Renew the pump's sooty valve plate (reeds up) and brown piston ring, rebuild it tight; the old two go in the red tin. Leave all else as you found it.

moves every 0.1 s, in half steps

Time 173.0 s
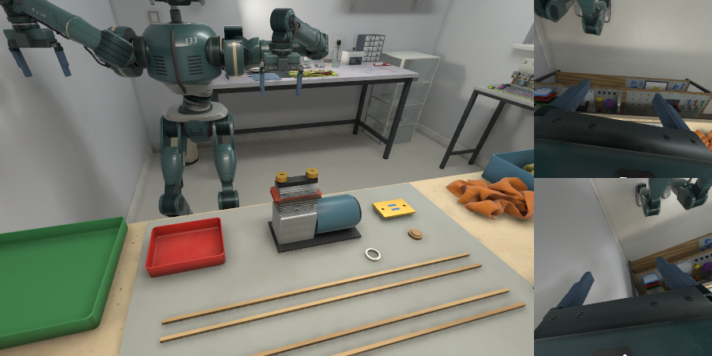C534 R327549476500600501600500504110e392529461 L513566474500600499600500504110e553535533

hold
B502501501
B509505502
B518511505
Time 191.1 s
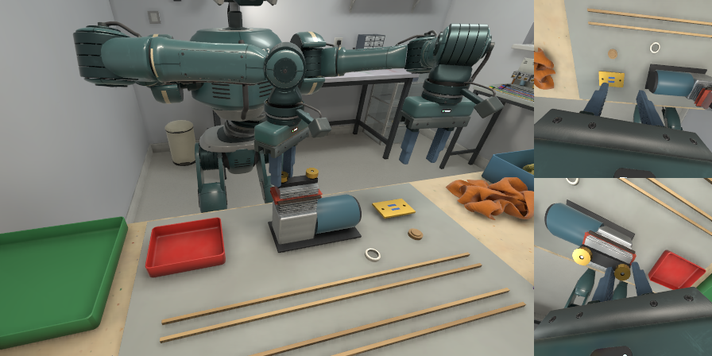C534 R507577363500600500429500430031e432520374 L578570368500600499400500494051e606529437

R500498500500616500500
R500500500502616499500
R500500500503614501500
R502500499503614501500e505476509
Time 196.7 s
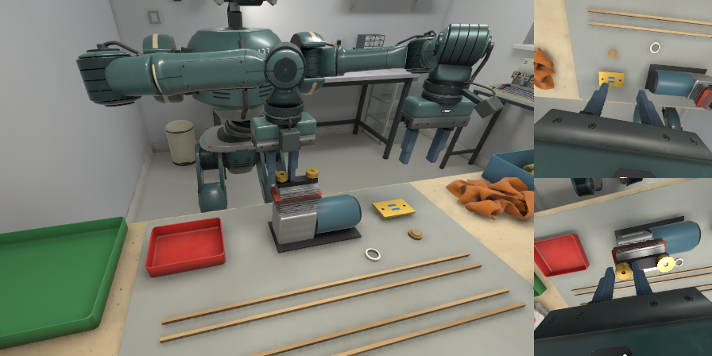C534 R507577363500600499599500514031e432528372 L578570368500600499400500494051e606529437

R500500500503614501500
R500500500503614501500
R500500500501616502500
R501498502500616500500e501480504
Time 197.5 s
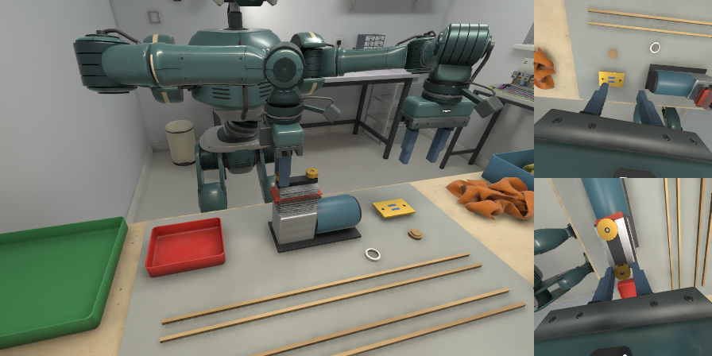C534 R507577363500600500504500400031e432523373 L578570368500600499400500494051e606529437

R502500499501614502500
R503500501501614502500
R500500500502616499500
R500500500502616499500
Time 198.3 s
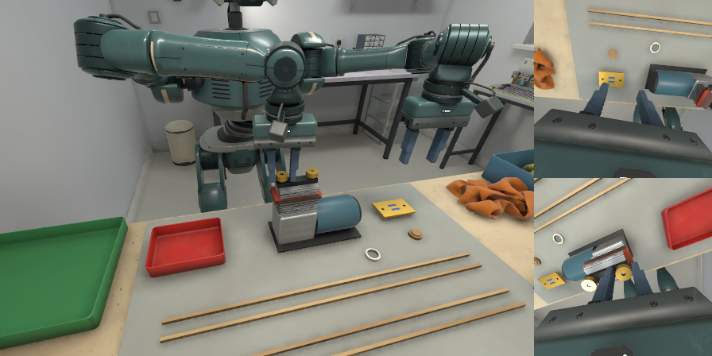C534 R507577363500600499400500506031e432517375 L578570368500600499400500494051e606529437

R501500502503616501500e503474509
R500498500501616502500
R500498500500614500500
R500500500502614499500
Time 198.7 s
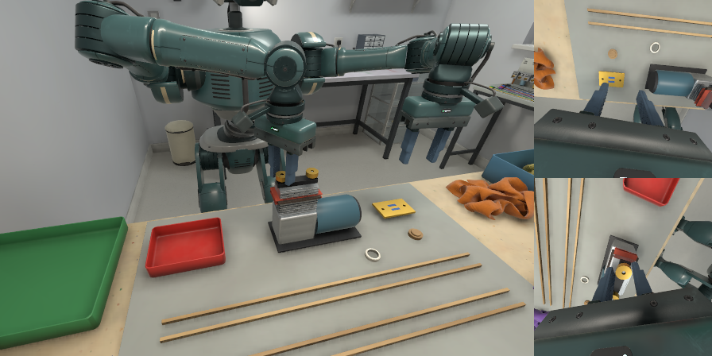C534 R507577363500600499437500578031e433512377 L578570368500600499400500494051e606529437

R500500500503608501500
R502500499503568501500
R502500499500526500500
R500500500
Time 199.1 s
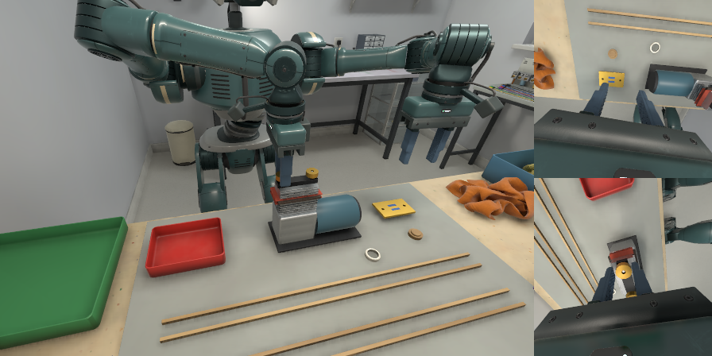C534 R507577363500600500483500599031e434509378 L578570368500600499400500494051e606529437

R498500501500500500483
R500498500
R500498500
hold
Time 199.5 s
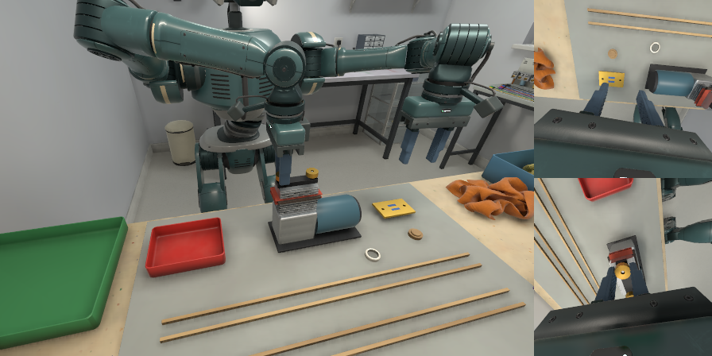C534 R507577363500600500484500599024e434509378 L578570368500600499400500494051e606529437

R499498498500492500500
R499498498498454501500
R499498498497412499500
R499498498497390499500
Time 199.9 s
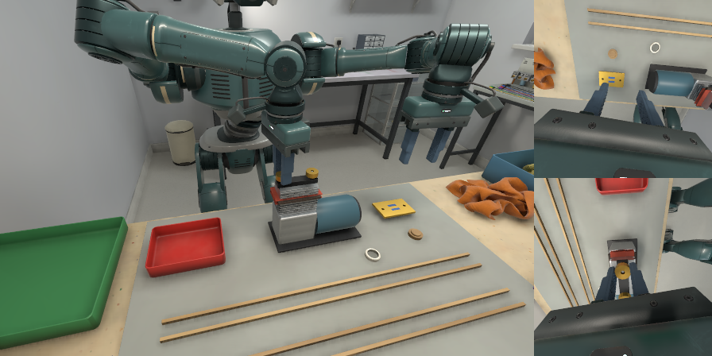C534 R507577363499600500454500589024e433511377 L578570368500600499400500494051e606529437

R499498498497384499500
R501500497497384499500
R501500497499386498500
R501500497499386498500
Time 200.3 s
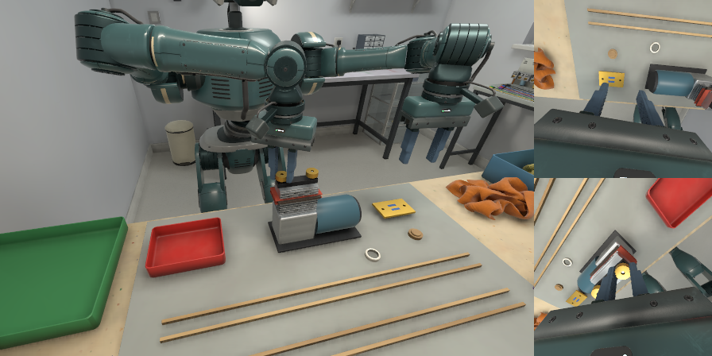C534 R507577363499600500406499535023e433516375 L578569368500600499400500494051e606529437

R501500497499384496500
R501500497499384496500
R501500497499386496500
R501500497499386496500e495508498
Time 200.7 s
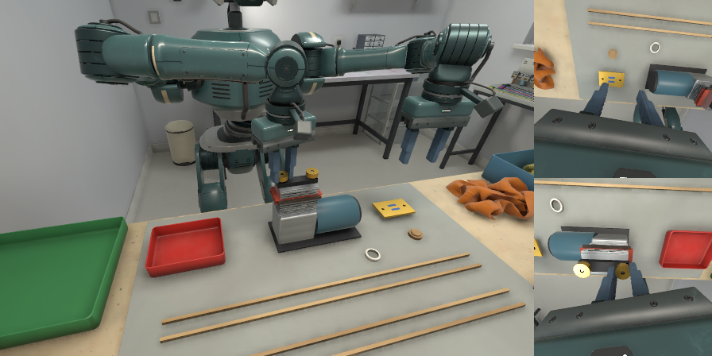C534 R507577363499600500416499445023e432520374 L578569368500600499400500494051e606529437

R501500497499384496500
R501500497499384496500
R501500497499386496500
R501502497499386496500
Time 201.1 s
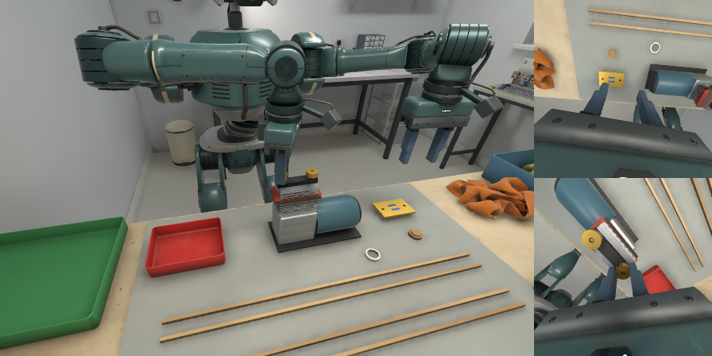C534 R507577363499600500485500401023e432522373 L578570368500600499400500494051e606529437

R499502498499384498500
R499502498499384498500
R499502498499386498500
R499502498499386498500
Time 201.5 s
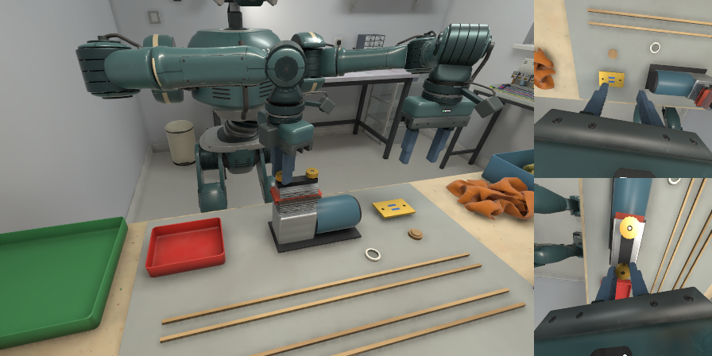C534 R507576363499600500563500422023e432525372 L578570368500600499400500494051e606529437

R499502498497384499500e497506499
R499502498497384497500
R499502498499386496500
R499502498499386498500
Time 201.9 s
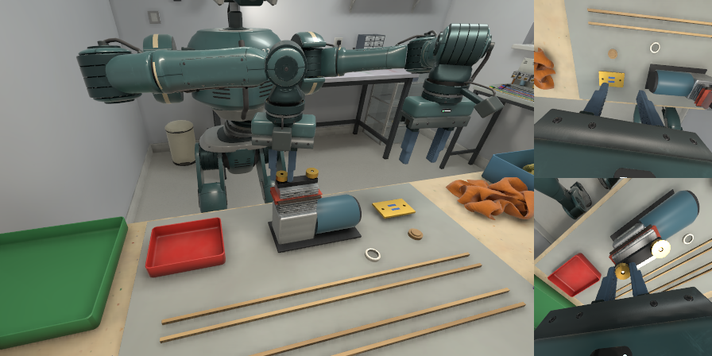C534 R507576363500600500599500484023e432527372 L578570368500600499400500494051e606529437

R499502498499384498500
R499502498499384498500
R499502498499384496500
R499502498499386496500
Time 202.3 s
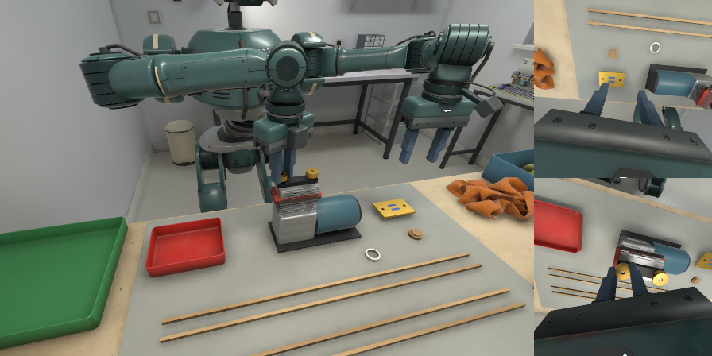C534 R507576363499600500571501571023e432529372 L578570369500600499400500494051e606529437

R497502499499394498500e496502499
R497502499499432498500
R497504499499472498500
hold
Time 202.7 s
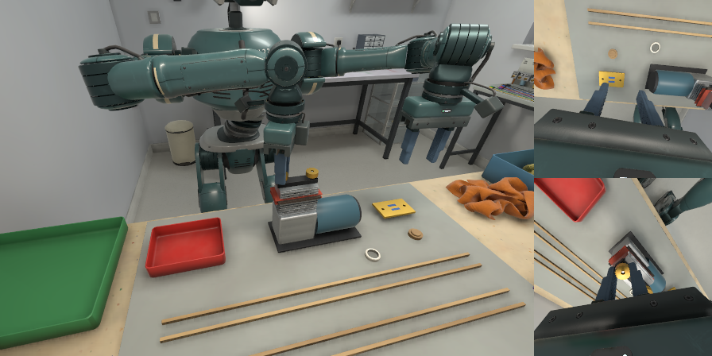C534 R507576363500600500527500596023e432530372 L578570368500600499400500494051e606529437

hold
R497502497501548502510
R497502497501594502508
R499502498503614501500
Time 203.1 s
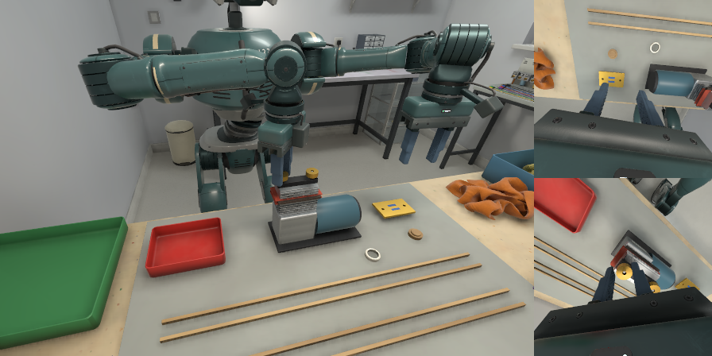C534 R507577363500600499556501583032e432529372 L578570368500600499400500494051e606529437

R501502502502616499500
R501500502500616500500
R501500502501614502500
R502500499503614501500
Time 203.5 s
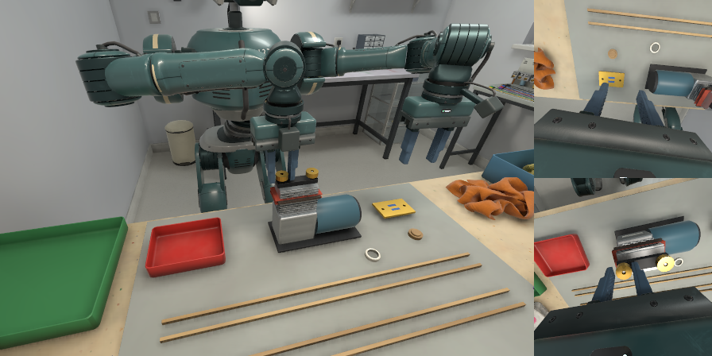C534 R507577363500600499597500524031e432528372 L578570368500600499400500494051e606529437

R502500499503616501500
R500500500501616502500
R500500500501614502500
R501500502500614500500e497484503
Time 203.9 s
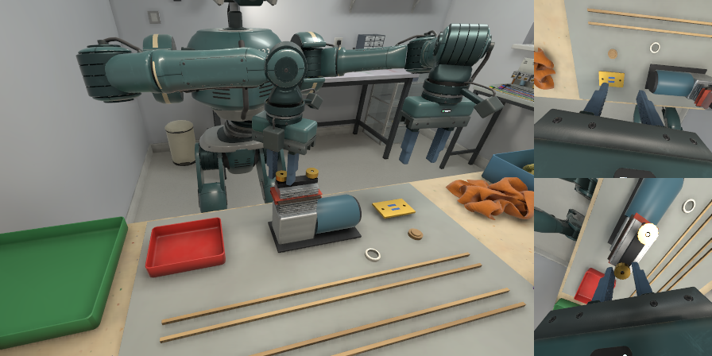C534 R507577363499600500577500436031e432526372 L578570368500600499400500494051e606529437

R500500500500614500500
R500500500502614499500
R500498500503616501500
R500500500503616501500
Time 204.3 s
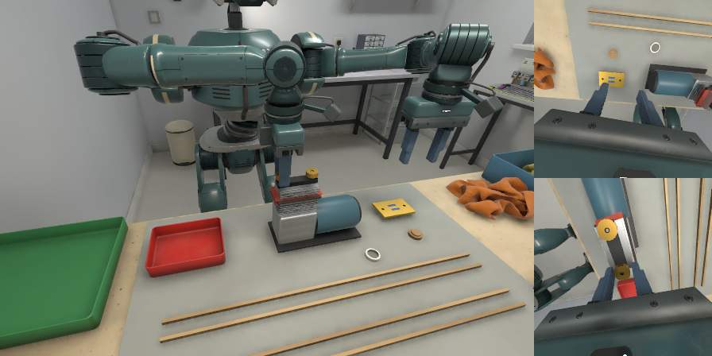C534 R507577363500600500504500400031e432523373 L578570368500600499400500494051e606529437

R500500500501614502500
R500500500501614502500
R501498502501614502500
R500500500500616500500
